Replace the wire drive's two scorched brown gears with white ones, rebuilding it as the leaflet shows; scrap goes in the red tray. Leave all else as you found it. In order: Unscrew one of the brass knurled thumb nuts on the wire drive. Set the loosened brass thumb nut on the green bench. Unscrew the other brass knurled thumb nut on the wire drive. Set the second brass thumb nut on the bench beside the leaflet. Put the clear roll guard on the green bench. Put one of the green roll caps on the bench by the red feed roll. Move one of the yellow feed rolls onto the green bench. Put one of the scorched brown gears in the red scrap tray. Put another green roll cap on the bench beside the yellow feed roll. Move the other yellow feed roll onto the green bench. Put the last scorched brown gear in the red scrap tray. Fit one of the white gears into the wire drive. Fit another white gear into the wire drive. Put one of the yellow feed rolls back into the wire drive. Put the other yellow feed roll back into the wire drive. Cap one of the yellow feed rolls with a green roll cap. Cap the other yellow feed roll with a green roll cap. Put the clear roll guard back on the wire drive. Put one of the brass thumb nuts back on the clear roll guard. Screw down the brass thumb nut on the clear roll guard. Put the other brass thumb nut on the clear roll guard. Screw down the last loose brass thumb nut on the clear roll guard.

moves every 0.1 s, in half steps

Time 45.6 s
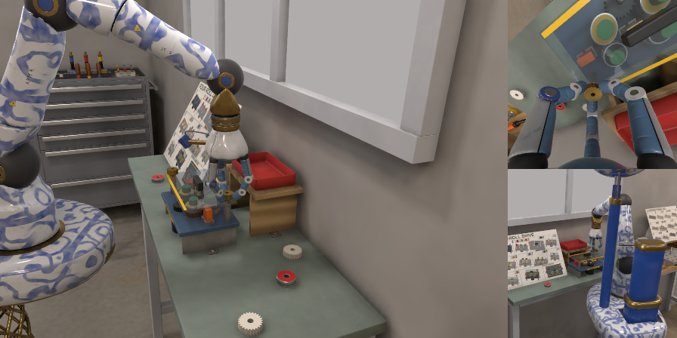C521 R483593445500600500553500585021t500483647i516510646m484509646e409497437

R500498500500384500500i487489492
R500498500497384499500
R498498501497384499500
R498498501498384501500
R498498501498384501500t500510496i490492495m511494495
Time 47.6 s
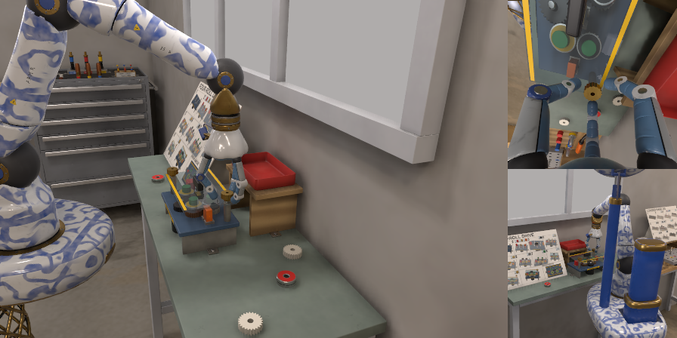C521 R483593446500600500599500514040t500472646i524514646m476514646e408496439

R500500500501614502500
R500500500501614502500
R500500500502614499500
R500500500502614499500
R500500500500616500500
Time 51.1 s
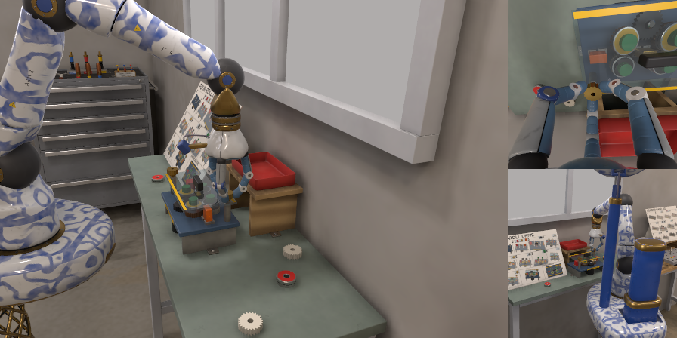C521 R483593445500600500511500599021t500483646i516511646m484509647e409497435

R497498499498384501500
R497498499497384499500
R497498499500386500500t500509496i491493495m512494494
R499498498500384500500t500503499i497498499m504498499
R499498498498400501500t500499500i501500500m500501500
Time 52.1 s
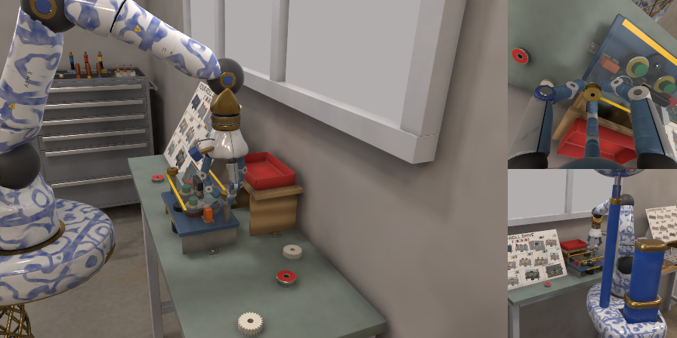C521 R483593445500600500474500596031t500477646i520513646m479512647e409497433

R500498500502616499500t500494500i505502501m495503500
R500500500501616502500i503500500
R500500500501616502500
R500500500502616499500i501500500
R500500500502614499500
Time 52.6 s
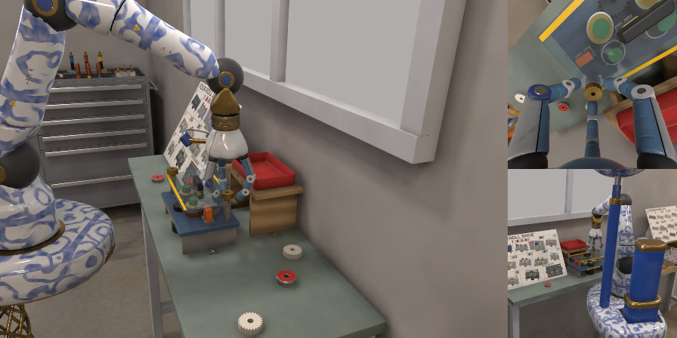C521 R483593445500600500575500566040t500472647i524514646m476514647e408496437

R500500500502616499500
R500500500501616502500
R498498501501616502500
R500500500502618499500
R500500500502616499500
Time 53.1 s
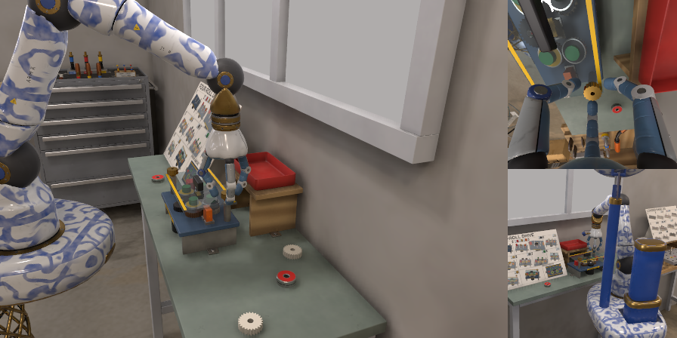C521 R483593445500600500596500471040t500472647i524514647m476514647e408496441

R500500500500616500500
R500500500500616500500
R500500500502616499500
R500500500502614499500
R498500501503616501500t500503500i498499500m503498500
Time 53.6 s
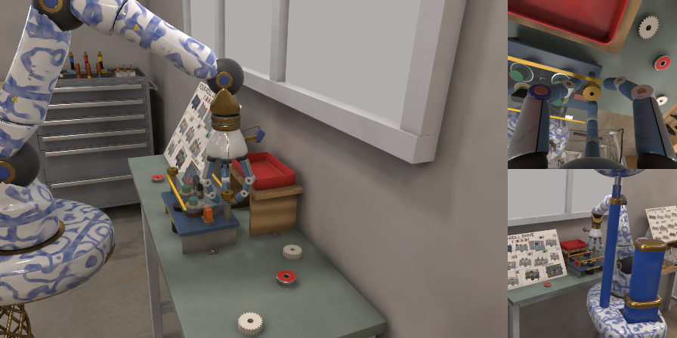C521 R483593445500600500505500400040t500472647i524514647m476514647e408497444

R498500501501616502500t500505500i496498500m505497500
R500500500500616500500t500505500
R502500499500616500500t500505500i496497500m505497500
R500498500502608499500t500505500i496497500m505497500
R500498500500566500500t500505500i496497500m505497500
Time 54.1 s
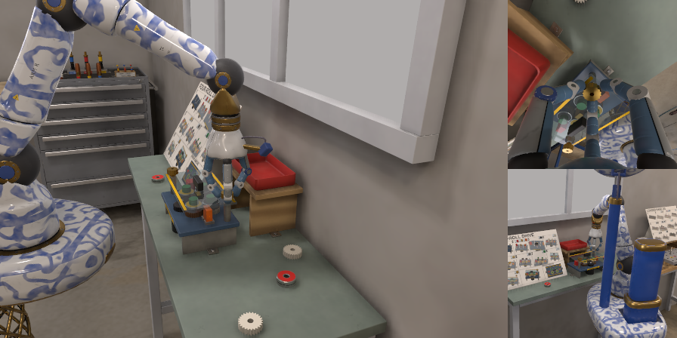C521 R483593445500600500416500446025t500479647i519510647m482510647e408497448

Rt500501500i496498500m505497500
R500500500500502500500i495498500m501499499
Rt500504498i497498498m505497497
R500500500500492500500t500509496i492495495m510494494
R500500500500450500500t500511496i490494494m513492494
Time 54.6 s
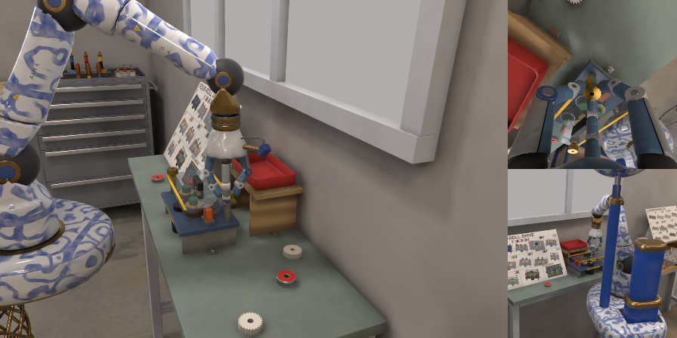C521 R483593445500600500418500442022t500481646i516509646m484509647e408497449

R499498498500406500500m512493494
R499498498499388498500t500510496i489494495m512493494
R500498500499384498500t500511495i488493494m514492493
R500498500500384500500t500513494i487492493m515491492
R500498500500384500500i486491492m516491491
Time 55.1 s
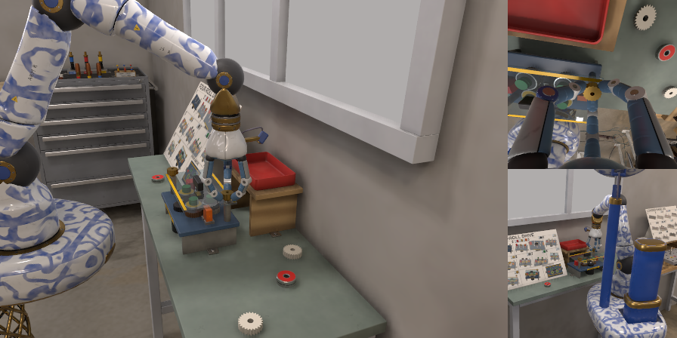C521 R483593445500600500501500400021t500481646i516509646m485509647e408497445

R500498500499384498500
R500498500499384498500
R500498500497384499500
R500498500498384501500
R499498498500384500500
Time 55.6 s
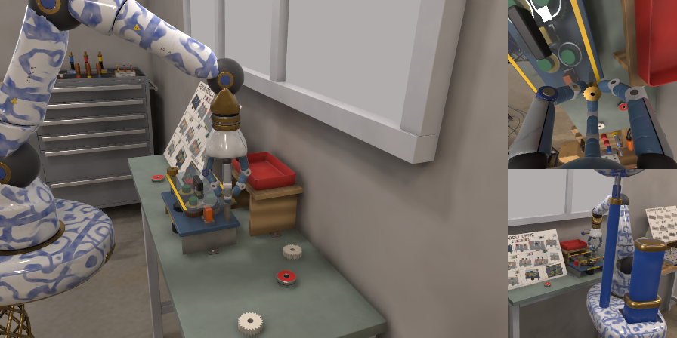C521 R483593445500600500591500458021t500482646i516509646m485510647e408496441

R499498498500384500500
R500498500497384499500
R500498500497384499500i485491492m515489492
R499498498500386500500
R499498498500384500500
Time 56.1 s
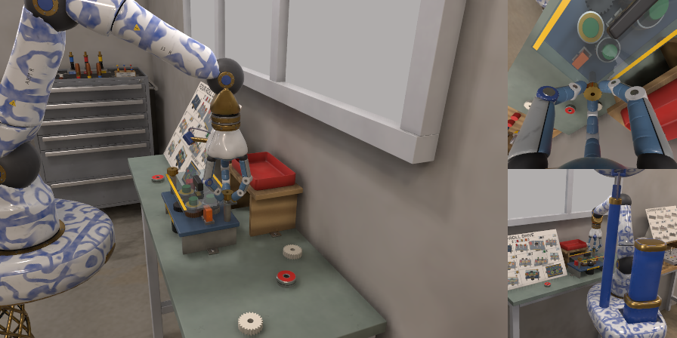C521 R483593445500600500571500571021t500482646i516510646m485509647e408496437

R499498498497384499500
R499498498497382499500
R499498498498384501500
R499498498498384501500
R499498498500386500500
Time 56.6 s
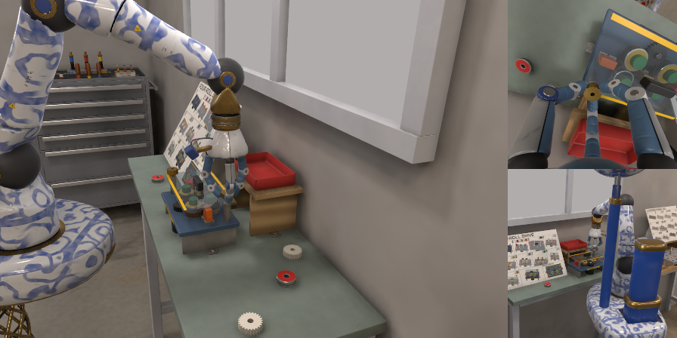C521 R483593446500600500466500594021t500482646i516510646m484509647e409497433

R499498498500384500500t500509496i490492494m513492493
R499498498497384499500t500503499i497497498m505498498
R499498498497402499500t500499500i501500500m500501500
R499498498500484500500t500499500i501501500m499501500
R499500498502572499500t500499500i502501500m499501500
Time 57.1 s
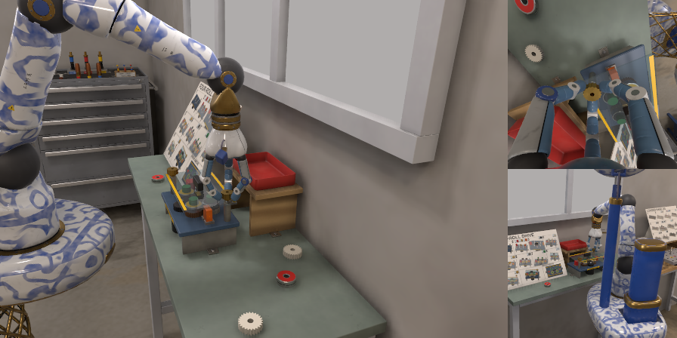C521 R483592445500600500420500560025t500480647i517511646m482511648e409497430

R500500500502608499500t500498500i502501500m499501500
R500498500501616502500t500494499i505503500m495502499
R500498500501616502500t500493499i506503500m492503498
R500500500502616499500t500494500m495502499
R500500500502616499500
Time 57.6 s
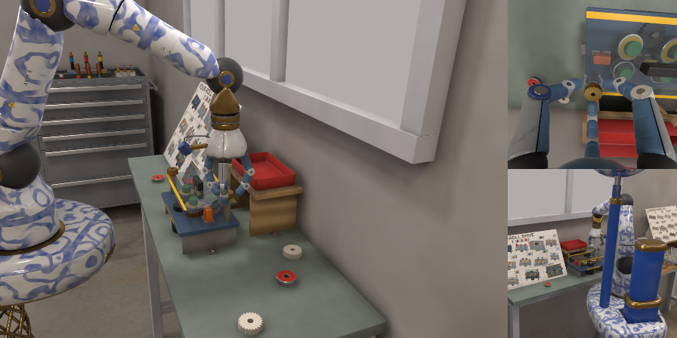C521 R483592445501600500518500598039t500472646i523514646m476514646e408496434

R500500500501616502500
R501500502501618502500
R501500502502618499500
R500500500502616499500
R499500498501616502500
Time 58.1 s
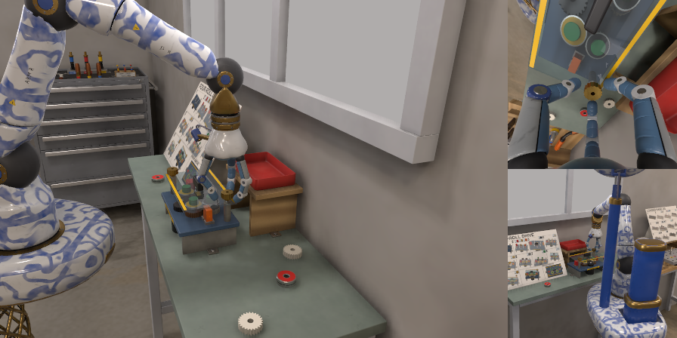C521 R483592445500600500597500526040t500472646i524514646m475514647e408496438

R500500500501616502500
R500500500502616499500
R498498501502614499500
R498498501503614501500
R500500500503616501500
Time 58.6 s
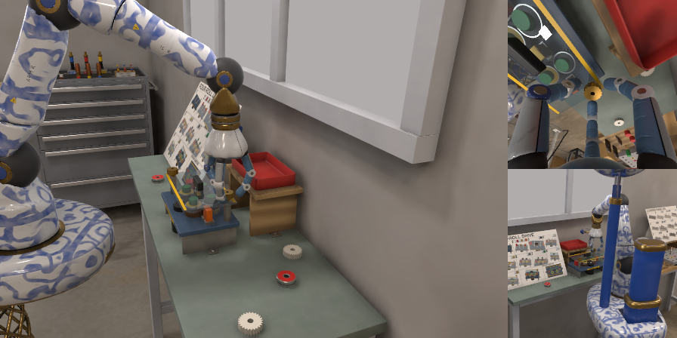C521 R483592445500600501566500425040t500472646i524514646m475514647e408496442

R500500500501616502500
R500500500501616502500
R500500500500616500500t500502500i498499500m502499500
R500500500500616500500t500505500i497497500m504498500
R500500500500616500500i497497500m504498500
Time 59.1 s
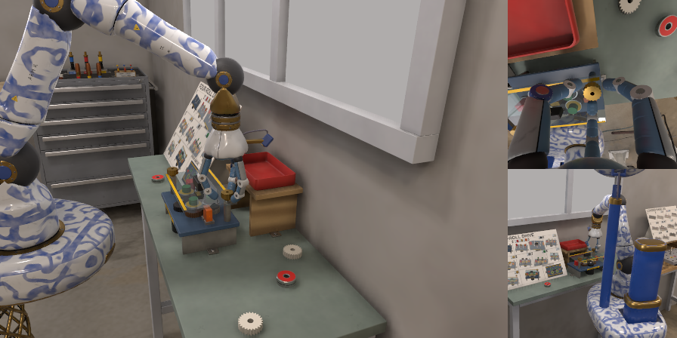C521 R483592445500600500460500408034t500475646i522513646m478513647e408497446

R500500500501616502500t500505500i496498500m504498500
R500500500503608501500t500505500i496498500m504498500
R499500498500564500500t500505500i496498500m504498500
R499498498500522500500t500505500i496498500m504497500
Rt500499500i496498500m504497500
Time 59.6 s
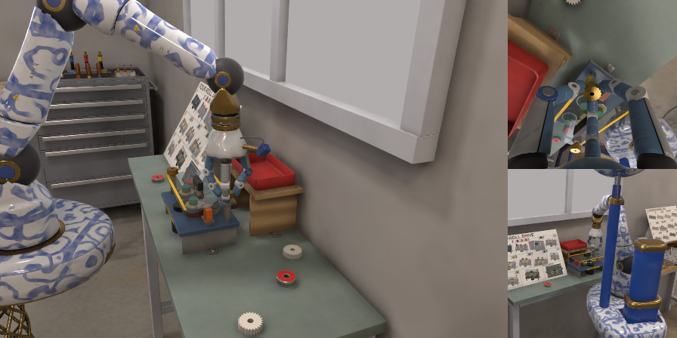C521 R483592445500600501413500450024t500480647i517510647m483510647e408497448

R500500500t500499500i501500500m502499500
R500500500498490501500t500506497i495497497m506497497
R500500500497448499500t500511496i490494495m511494494
R500498500497406499500i489494495
R500496500500388500500t500510496i489493495m511494494
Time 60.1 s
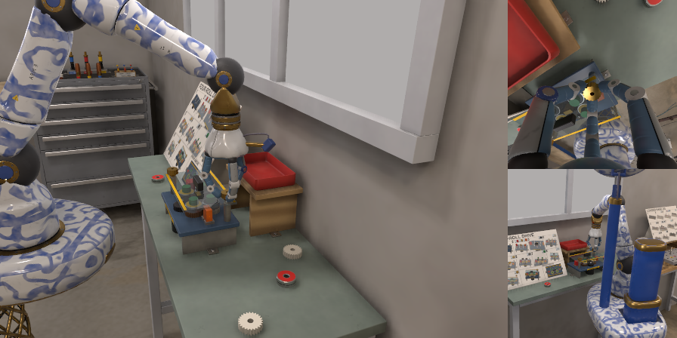C521 R483592445500600499447499415022t500481647i516510646m484509646e408497447

R500498500500384500500t500511496i488493494m513493494
R500498500499382498500t500512495i487491493m514492493
R499498498497384499500i486491492m515492492
R499498498498384501500
R500498500500384500500t500512494
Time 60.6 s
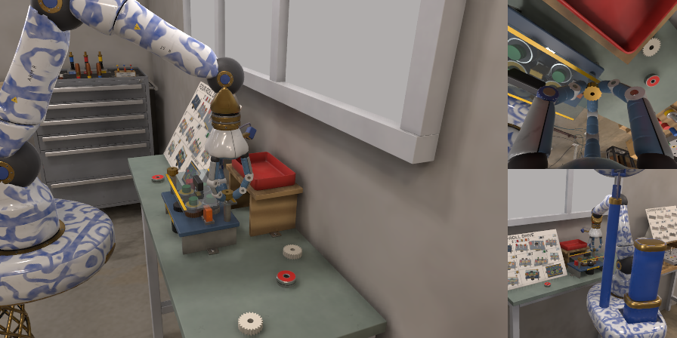C521 R483592446500600499554499416021t500481647i516510646m484509646e408496443

R500498500500384500500
R500496500498384501500
R500496500498384501500
R499498498500384500500
R500498500500384500500
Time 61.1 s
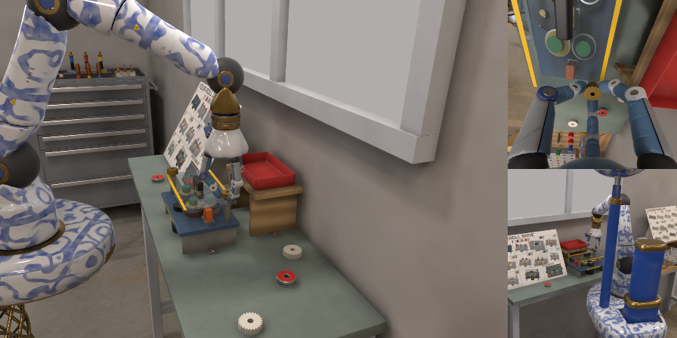C521 R483592446500600500599500512021t500482646i516510646m484510646e408496439

R500496500498384501500
R500496500498384501500
R499498498498384501500
R499498498500384500500
R500496500500384500500
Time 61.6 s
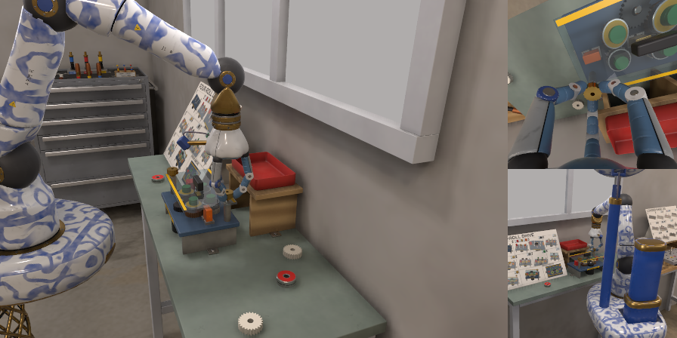C521 R483592446500600500533500595021t500482646i516510646m484510646e409497436

R500496500497384499500
R499498498497384499500
R499498498498384501500
R499496498498384501500
R499498498500384500500
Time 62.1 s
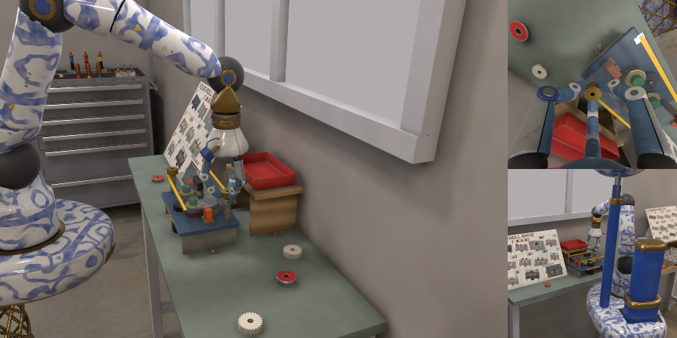C521 R483592446500600499429501570021t500482646i516510646m484510646e409497432

R499500498500386500500
R499500498498386501500
R499498498498392501500
R499496498498432501500
R499494498500478500500
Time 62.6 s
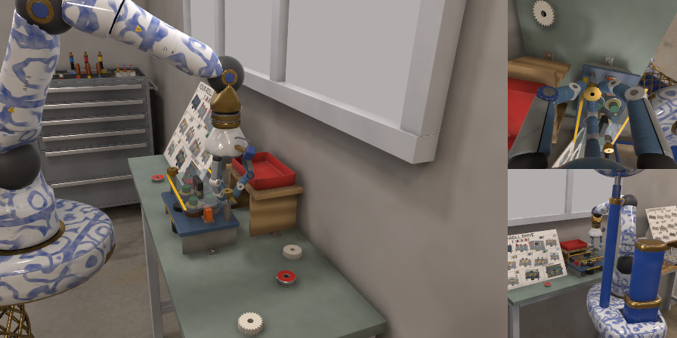C521 R483592446500600499400500492021t500482646i516510646m484510646e410498428

R500494500
hold
Ri485492492
hold
R499496498
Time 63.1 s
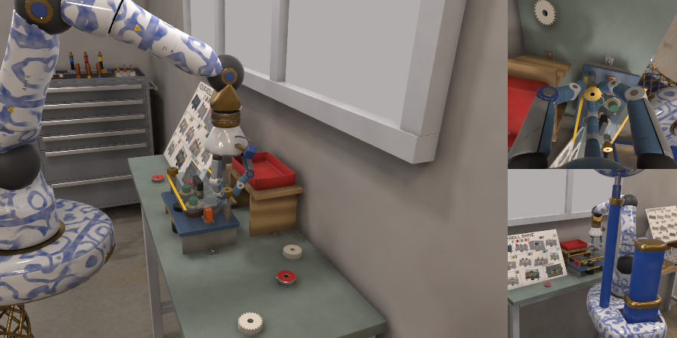C521 R483591446500600500400500492021t500482646i516510646m484510646e409497428

R501486497500504500500
R502476496500510500500
R505484489500530500500
R508496480500554500500
R511504473500570500500
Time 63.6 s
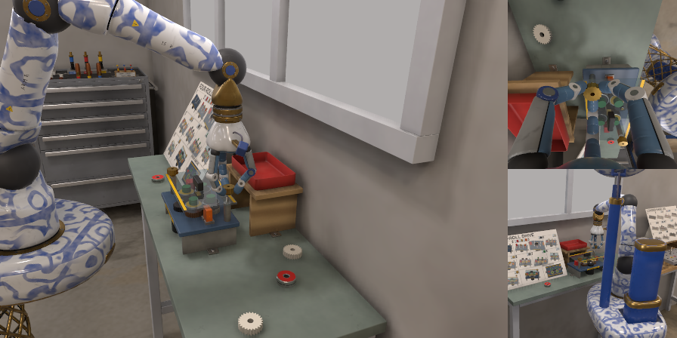C521 R485588442500600499403500523021t500482646i516510646m484510646e409497428

R513508469500578500500
R515510468502580499500
R513512469502582499500
R513512469500580500500
R515512468499582498500
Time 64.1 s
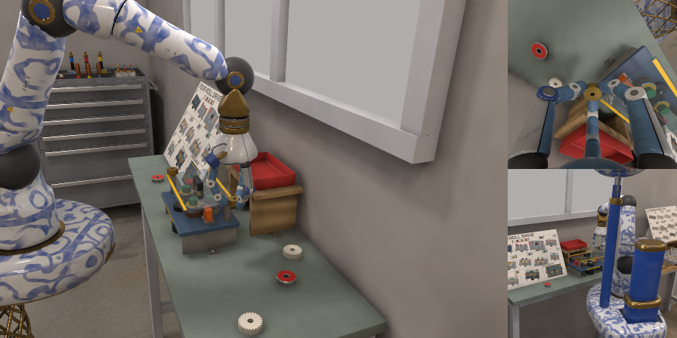C521 R488591433500600500447500585021t500482646i516510646m484510646e412499428

R513516469499580498500
R512524468500580500500
R513542469502578499500
R512560475502568499500
R508574483500542500500
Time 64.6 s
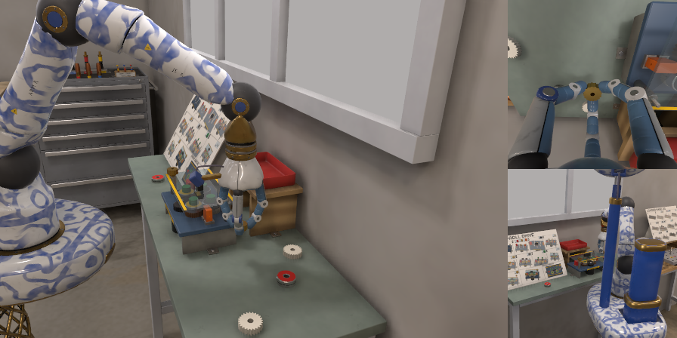C521 R491603425500600500514500599021t500482646i516510646m484510646e418502428

R503580493
R500572500499502498500
R500558500
R500538500
R500522500t500509496i488494494m511494494
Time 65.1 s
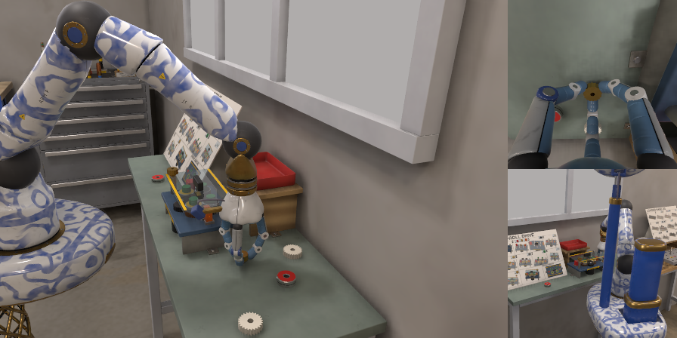C521 R492619425500600499517501599021t500482646i516510646m484510646e425508427

R497512499t500503499i496498498m504498498
Rt500499500i501500500m499500500
R500500500t500499500i501500500m499500500
Rt500498500i501501500m499501500
Rt500498500i502501500m498501500
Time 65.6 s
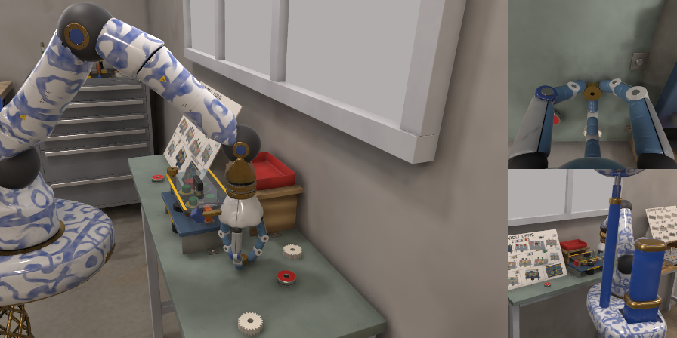C521 R492621425500600499517501599026t500479647i518511646m482511647e426508427

Rt500496500i504502500m496502500
Rt500496500
hold
R500496500
R500484500
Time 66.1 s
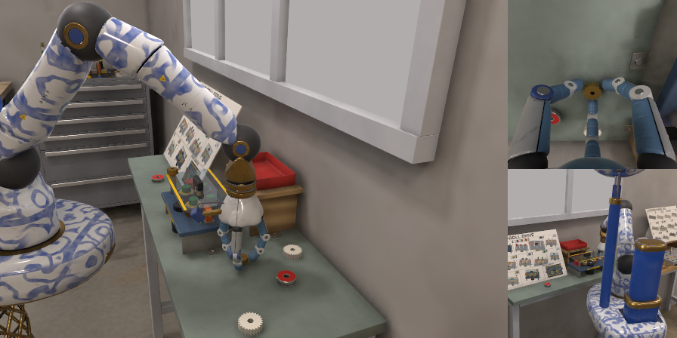C521 R492620425500600499517501599034t500475647i521513647m479513647e426508427

R500466500t500498500i502501500m498501500
R498440501
R497418502500504500500
R491398508501518502500i501500500
R485390517501534502500
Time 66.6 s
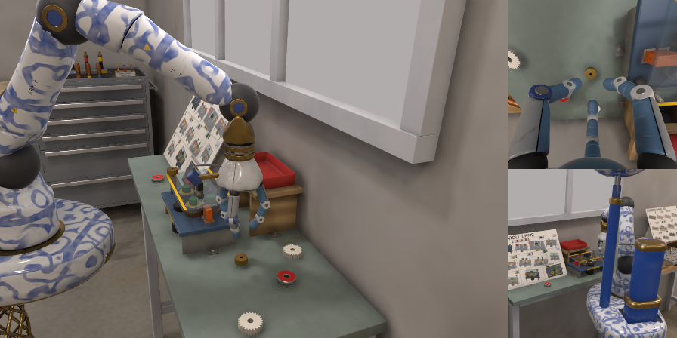C521 R490598426500600499526500596038t500473647i523514647m477514647e417502429

R472402531500556500500
R464422544501576502500
R462444547501584502500
R462464547503588501500
R461480546503588501500
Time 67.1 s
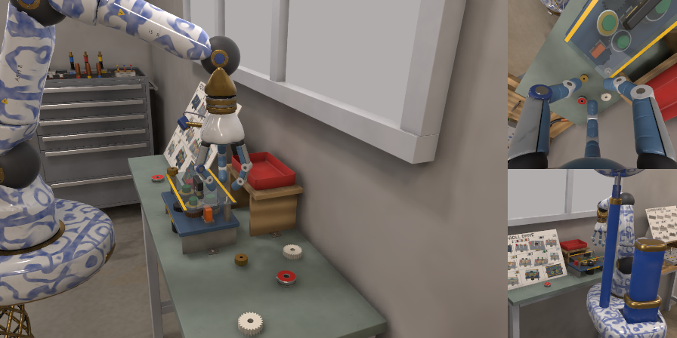C521 R481582438501600499585500552038t500473647i523514647m477514647e403494436

R461488546501586502500
R461494546501586502500
R459498547503588501500
R461502546503586501500
R461506546501588502500
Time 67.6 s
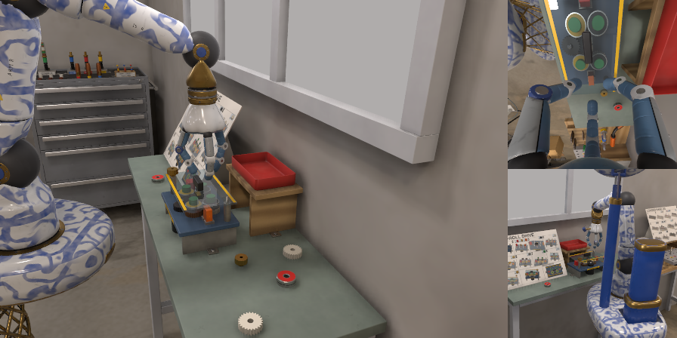C521 R470581451500600500596500472038t500473647i523514647m477514647e394491439

R461508546500588500500
R461506546502586499500
R461506546503586501500
R463506545503586501500
R461506546501588502500
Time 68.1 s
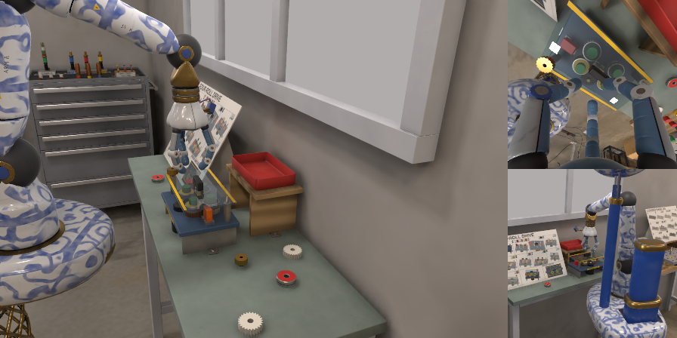C521 R460583463500600499550499414038t500473647i523514647m477514647e387490441

R461506546501588502500
R461506546502586499500
R461506546502586499500
R464506544503582501500
R468508538501574502500
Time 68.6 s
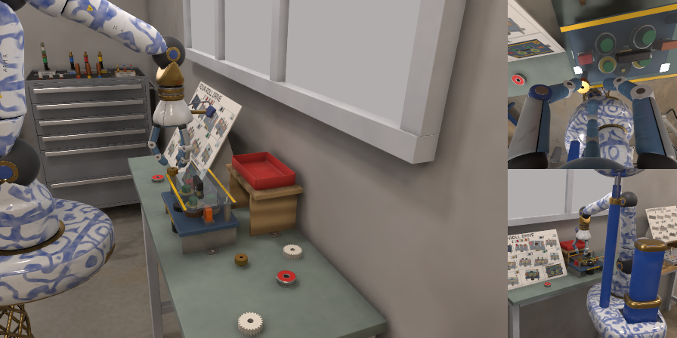C521 R449585477500600499464500407038t500473647i523514647m477514647e383489442

R477514527501552502500
R487520516500530500500
R494514506500514500500
hold
hold
hold
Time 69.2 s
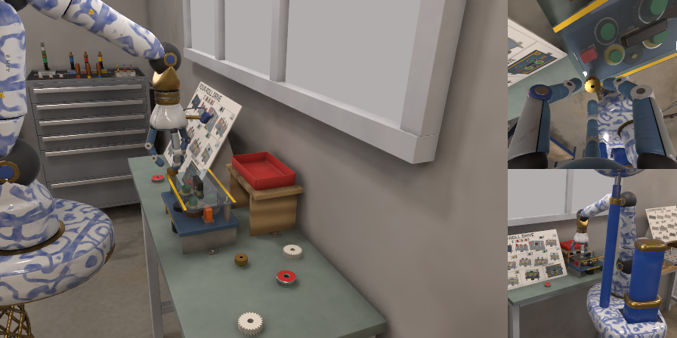C521 R446588480500600499445499416038t500473647i523514647m477514647e383489443

hold
R502510499
R501520497502500499500
R501522497
R500520500t500503500i498499500m503498500
